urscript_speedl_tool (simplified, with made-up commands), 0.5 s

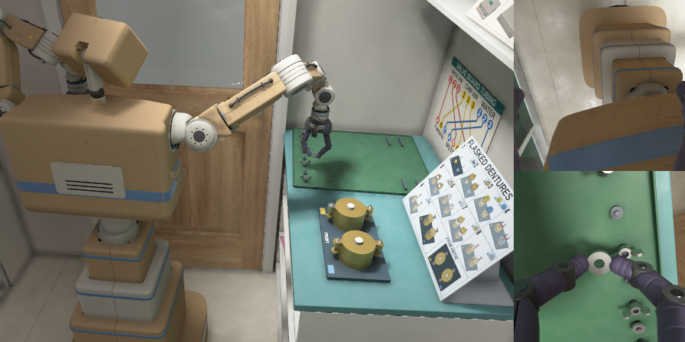R 239 818 1296, 0 100 1, -94 -1 34, 16, tips 0 -17 146, 0 16 146. L -526 723 1236, 0 100 0, 100 0 -7, 126, tips 0 75 146, 0 -74 147. Base. Camera 895, 2 57 82, 100 -4 0

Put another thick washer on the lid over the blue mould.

right: speedl(in_tool([0.169, -0.118, -0.043, 0.00, 0.01, -0.70]), a=5)
right: rq_move(253)
right: set_thumb([0.000, 0.000, 0.000])
right: set_index([0.000, 0.000, 0.000])
left: speedl(in_tool([0.000, 0.000, 0.000, 0.00, 0.00, 0.00]), a=5)
left: rq_move(0)
left: set_thumb([0.000, 0.000, 0.000])
left: set_index([0.000, 0.000, 0.000])
set_base([0.000, 0.000, 0.000])
